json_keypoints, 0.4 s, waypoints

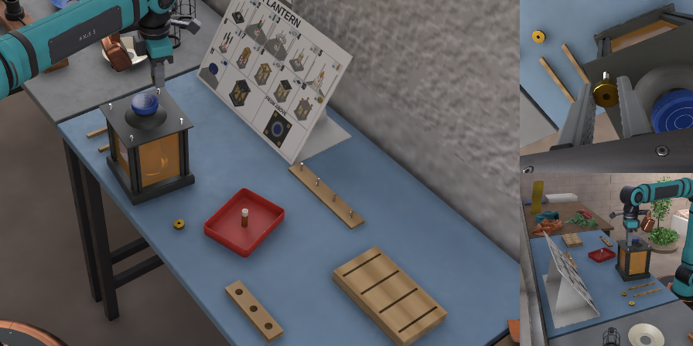R 660 -111 1046, 0 0 -100, -62 -78 0, 22. Base. Camera -427 -956 2105, 63 33 -70, 50 -86 4
{"arm": {"points": [659.6, -110.7, 1165.7, 672.7, -94.4, 1045.7, 646.5, -127.5, 1045.7]}, "base": [0.0, 0.0, 0.000]}

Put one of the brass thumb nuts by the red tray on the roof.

{"arm": {"points": [660.7, -111.4, 1147.3, 667.0, -103.9, 1027.2, 654.5, -119.5, 1027.3]}, "base": [0.0, -0.1, 0.000]}
